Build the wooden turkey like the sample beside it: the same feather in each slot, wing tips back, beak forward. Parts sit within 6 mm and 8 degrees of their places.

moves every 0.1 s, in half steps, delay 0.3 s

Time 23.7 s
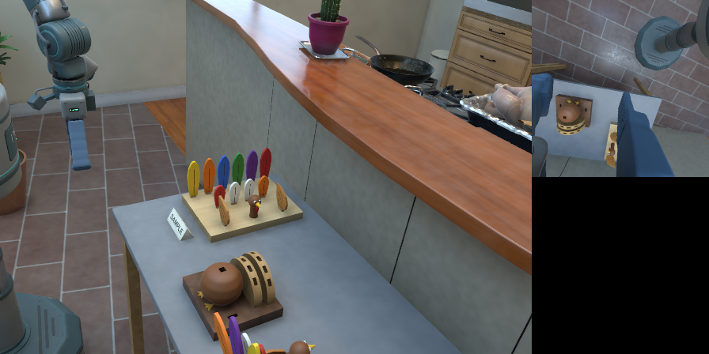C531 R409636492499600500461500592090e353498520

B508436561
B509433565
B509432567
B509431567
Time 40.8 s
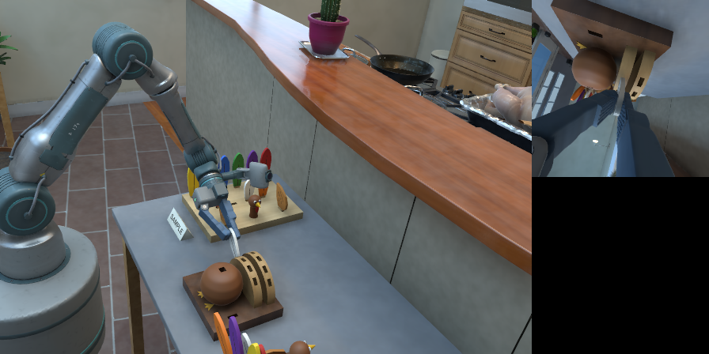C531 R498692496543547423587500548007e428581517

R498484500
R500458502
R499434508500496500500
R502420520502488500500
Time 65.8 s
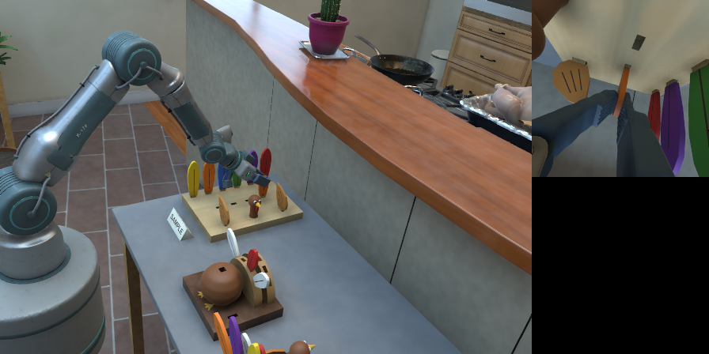C531 R519705589567565537451500587007e431588527

R498442498
R497412490504506496500
R496398480509512493500
R492402455511522491500
R492420429513530489500
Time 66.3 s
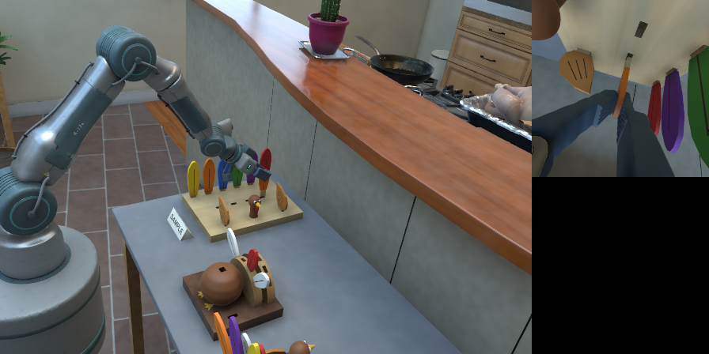C531 R519694589568563537453499588007e426582523

R490446409511534491500
R488468401507538493500
R486482399504540494500
R484490400502540494500
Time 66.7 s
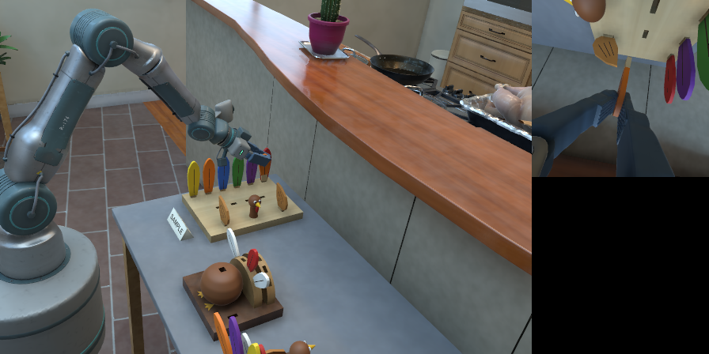C531 R517677575578556528471493595007e416573514

R484492402500540494500
R486494406498540496500
R486494408498540496500
R486494408496540496500
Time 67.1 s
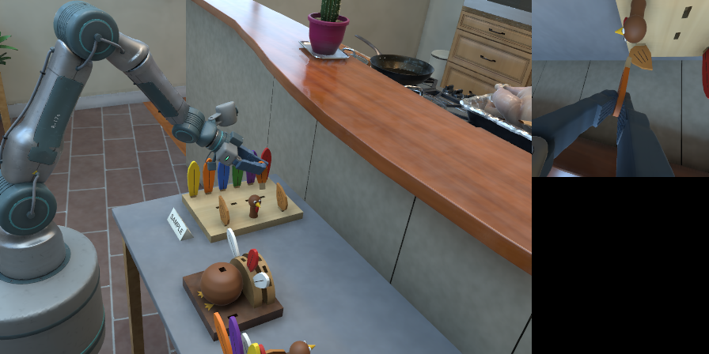C531 R515674554585552506498491600007e411569510

R483496410496540496500
R485496414496540496500
R485494414496538496500
R485494414494538498500
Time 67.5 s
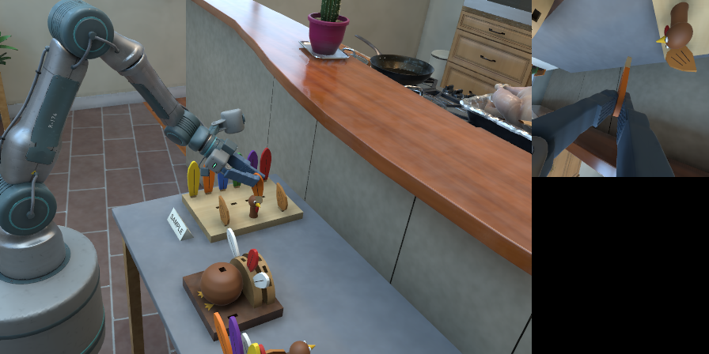C531 R512674535585549481526492596007e410568508

R483492416494540498500
R483494418496540498500
R483494420496540500500
R483494418496540500500
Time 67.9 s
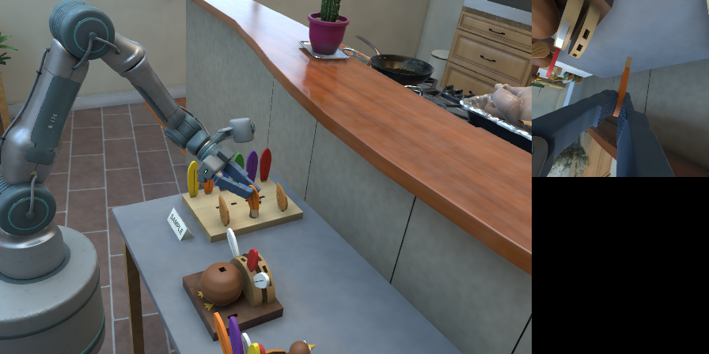C531 R509673519578547459549494587007e411569508

R483494420496540500500
R482494422496538500500
R484498428496534502500
R485506439496528502500
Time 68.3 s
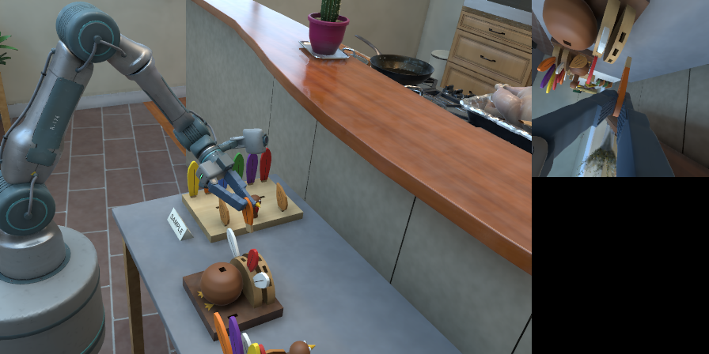C531 R506672499561545435575496566007e415570507

R491514461496518502500
R496520480498510502500
R499512492
R498502498
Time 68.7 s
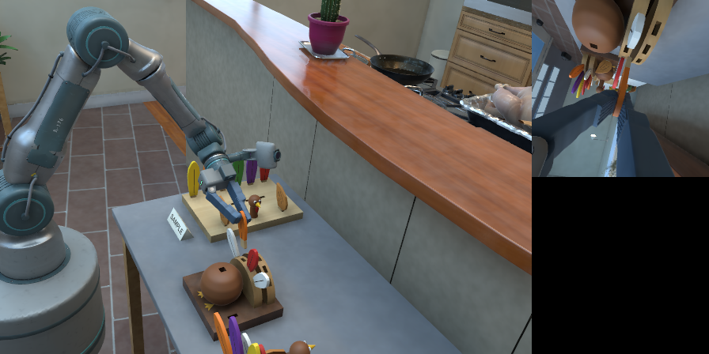C531 R503673487546544423586498551007e419571506

hold
hold
R500508498498498500500
R500518494
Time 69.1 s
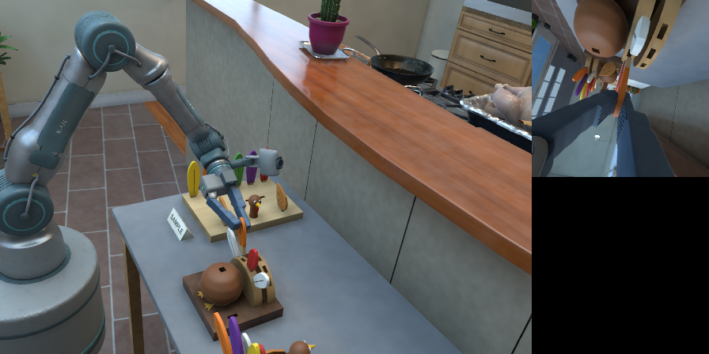C531 R503675486544544422588499548007e422573506

R500520494
R500516496
R500518496
R500522494
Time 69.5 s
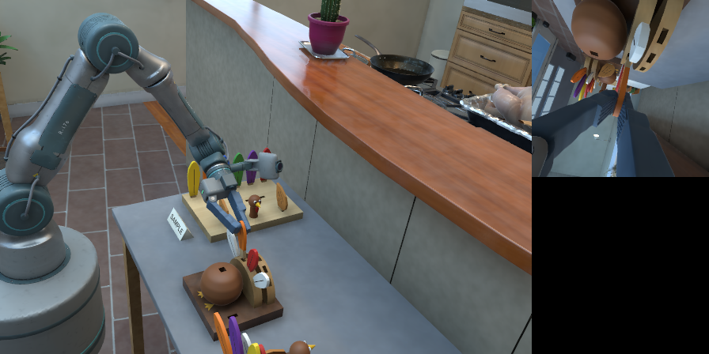C531 R504679485544543422587500549007e425575507

R500520494
R500516494
R498508496
R498502498500500500500
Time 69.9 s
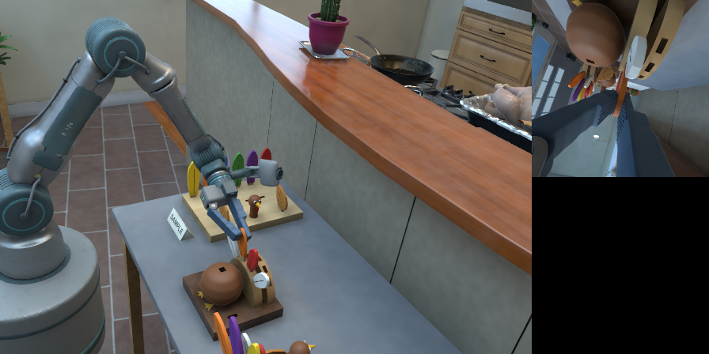C531 R504683484544543422587500549007e428577509

hold
hold
R498502498500500500511
hold
R498500498
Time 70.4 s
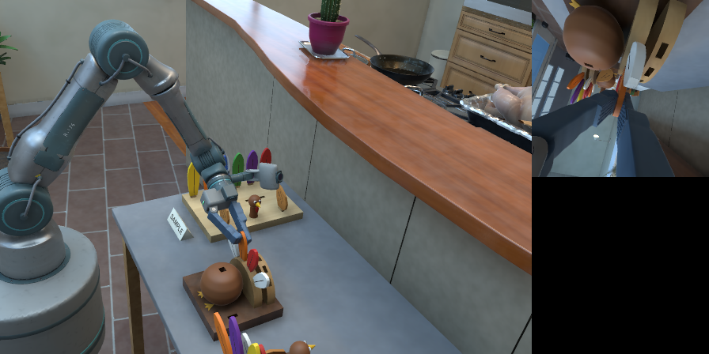C531 R505684484544543421587500549007e429578509

R496496500
R496480500
R500456502
R499432510502496500500
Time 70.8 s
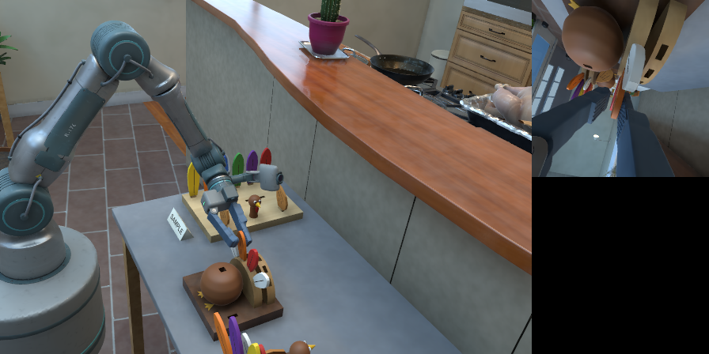C531 R505685484544543421587500549018e429578509

R496420524502490502500
R488434549502480504500
R477470578501472508500
R472496592501466510500
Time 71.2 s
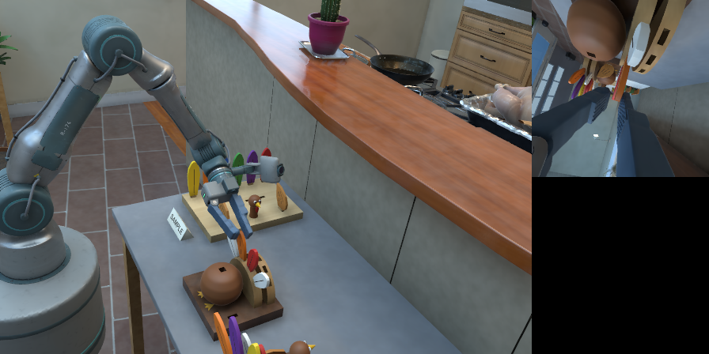C531 R505675485546544423586500551018e420572505

R472504592503464510500
R473506586505464510500
R475504584505464510500
R475504582503462510500
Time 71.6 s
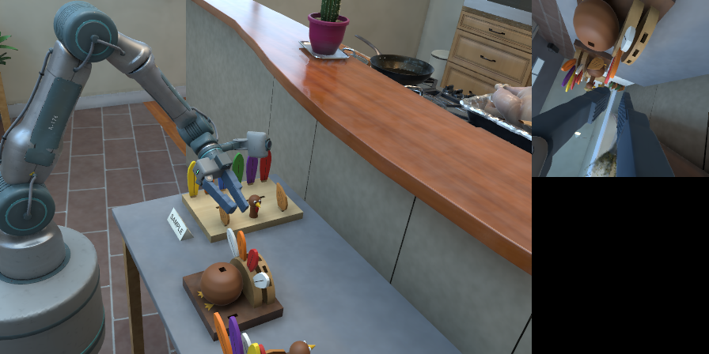C531 R501669502559548435573505568018e410568506

R475504580503462510500
R475506578503464512500
R475504578505464512500
R475506578505462512500
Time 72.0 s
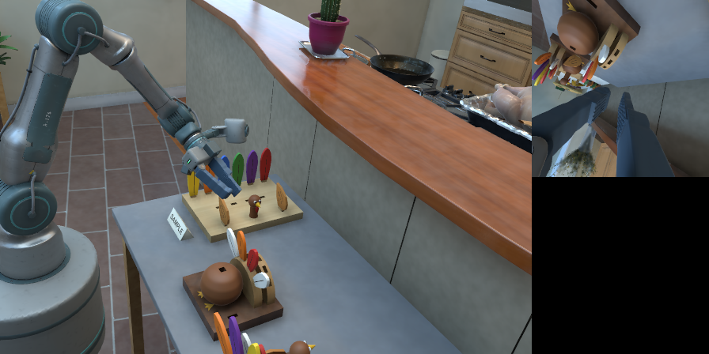C531 R495671520570554453551508586018e403565506

R474504576505462510500
R473504578503464510500
R473504578503464512500
R473504580505464512500
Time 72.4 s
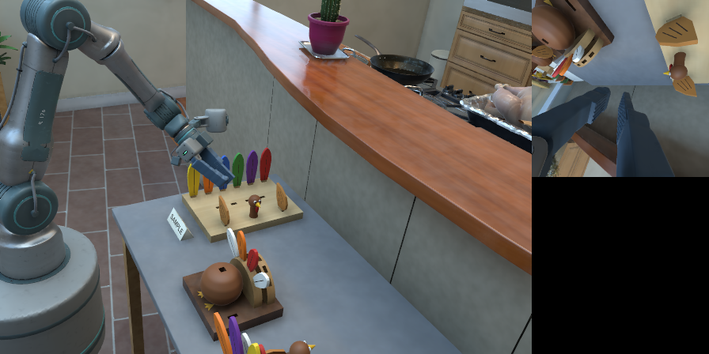C531 R490672538575561475525509596018e397564505

R473504580505464510500
R471504582505462510500
R471504584503462512500
R469504586503464512500
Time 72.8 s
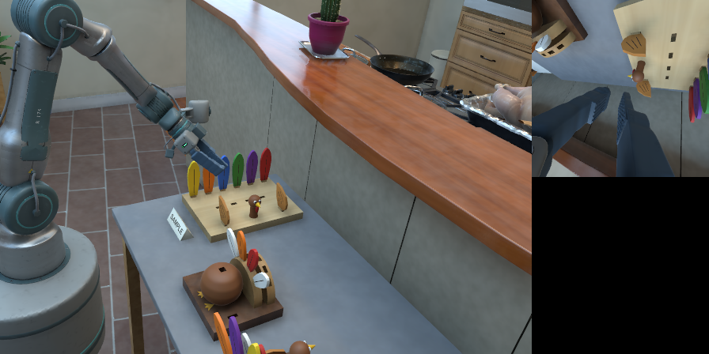C531 R484673555574568496498508600018e395563504

R468504592505464512500
R468508590505464510500
R471512584503468508500
R479520560501478506500
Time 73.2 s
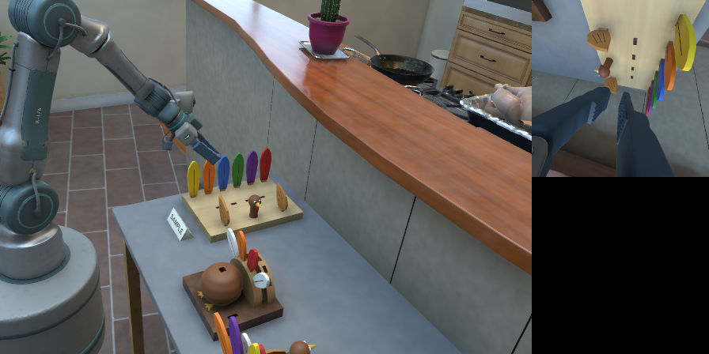C531 R478675573566573516471505596018e394563506

R491522531502488504500
R497518510
hold
hold
